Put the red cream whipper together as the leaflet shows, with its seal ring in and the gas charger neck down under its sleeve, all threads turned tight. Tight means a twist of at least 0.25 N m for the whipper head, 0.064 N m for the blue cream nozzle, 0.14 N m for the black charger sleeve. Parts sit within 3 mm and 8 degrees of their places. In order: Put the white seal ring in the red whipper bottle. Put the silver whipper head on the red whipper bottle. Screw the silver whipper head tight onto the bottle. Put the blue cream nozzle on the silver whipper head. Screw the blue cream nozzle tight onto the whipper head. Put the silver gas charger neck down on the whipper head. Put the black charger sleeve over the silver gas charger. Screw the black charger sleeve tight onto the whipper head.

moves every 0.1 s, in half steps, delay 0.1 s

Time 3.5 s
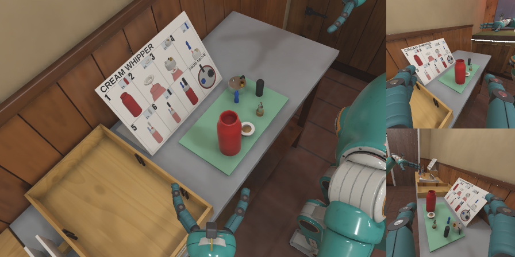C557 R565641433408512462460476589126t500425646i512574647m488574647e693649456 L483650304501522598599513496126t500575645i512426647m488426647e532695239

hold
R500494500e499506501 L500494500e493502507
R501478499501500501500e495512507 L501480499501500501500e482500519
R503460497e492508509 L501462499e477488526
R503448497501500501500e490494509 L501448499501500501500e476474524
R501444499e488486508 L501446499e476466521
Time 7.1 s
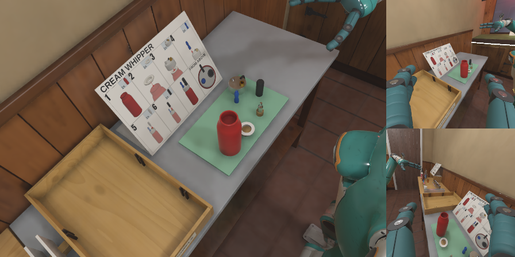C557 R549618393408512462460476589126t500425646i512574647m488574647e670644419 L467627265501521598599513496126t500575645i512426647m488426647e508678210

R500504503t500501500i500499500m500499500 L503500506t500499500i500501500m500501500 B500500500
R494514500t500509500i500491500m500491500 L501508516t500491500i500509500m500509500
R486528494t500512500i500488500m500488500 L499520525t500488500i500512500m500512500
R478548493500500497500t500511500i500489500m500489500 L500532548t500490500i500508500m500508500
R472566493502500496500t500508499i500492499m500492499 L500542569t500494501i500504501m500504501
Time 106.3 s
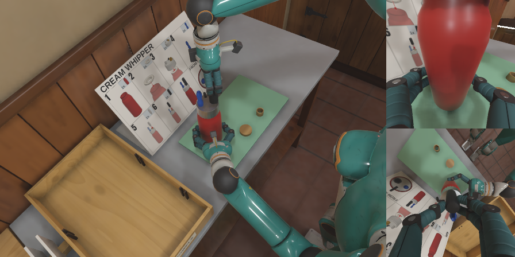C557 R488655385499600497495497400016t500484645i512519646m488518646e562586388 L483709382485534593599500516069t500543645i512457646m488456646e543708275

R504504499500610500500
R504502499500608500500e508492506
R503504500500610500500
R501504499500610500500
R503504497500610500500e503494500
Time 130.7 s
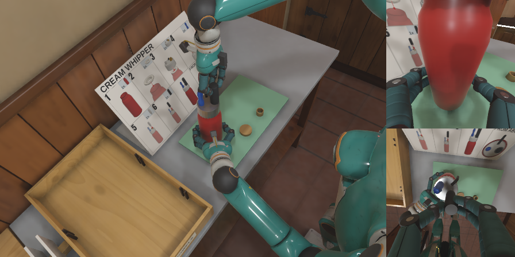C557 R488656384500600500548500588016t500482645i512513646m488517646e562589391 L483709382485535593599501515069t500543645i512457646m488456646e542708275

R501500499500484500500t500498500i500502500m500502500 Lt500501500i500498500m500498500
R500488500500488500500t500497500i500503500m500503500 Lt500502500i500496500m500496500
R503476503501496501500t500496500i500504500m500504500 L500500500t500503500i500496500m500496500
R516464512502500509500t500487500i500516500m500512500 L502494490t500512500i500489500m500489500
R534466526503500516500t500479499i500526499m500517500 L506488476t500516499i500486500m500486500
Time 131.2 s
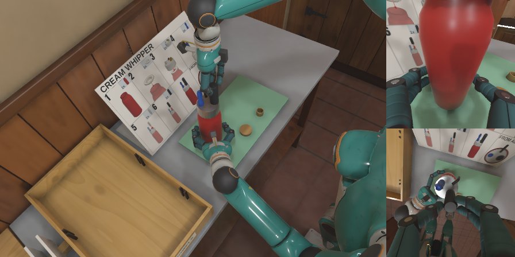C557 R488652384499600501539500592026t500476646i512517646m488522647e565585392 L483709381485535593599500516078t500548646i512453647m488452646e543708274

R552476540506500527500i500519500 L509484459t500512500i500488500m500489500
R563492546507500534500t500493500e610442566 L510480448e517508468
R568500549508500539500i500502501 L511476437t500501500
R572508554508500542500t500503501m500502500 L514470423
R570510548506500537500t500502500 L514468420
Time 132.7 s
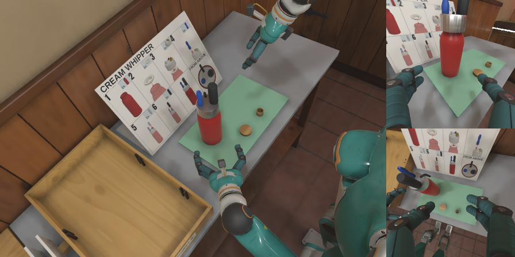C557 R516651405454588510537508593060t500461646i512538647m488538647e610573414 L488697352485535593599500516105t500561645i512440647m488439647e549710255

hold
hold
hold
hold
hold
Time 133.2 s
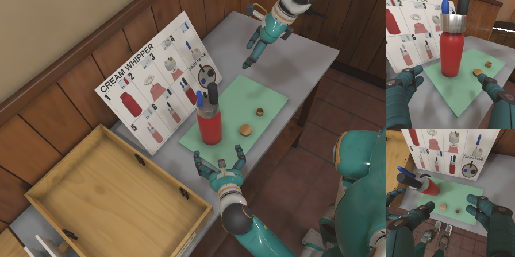C557 R516651405454588510537508593060t500461646i512538647m488538647e610573414 L488697352485535593599500516105t500561645i512440647m488439647e549710255

done
